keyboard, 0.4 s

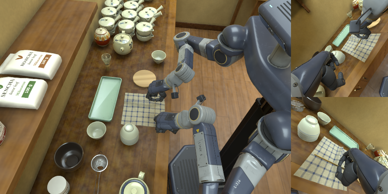R 72 883 666, 0 100 0, -99 0 17, 0, tips 18 38 106, 20 51 108, 6 45 63, -10 43 56, -22 42 51. L 107 803 460, 0 100 0, 88 0 -48, 12, tips 17 -28 106, 18 -66 107, 6 -43 74, -9 -40 66, -21 -39 60. Base. Camera 952, 2 79 62, 100 -3 0

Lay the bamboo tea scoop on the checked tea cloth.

R> f49 L> f23
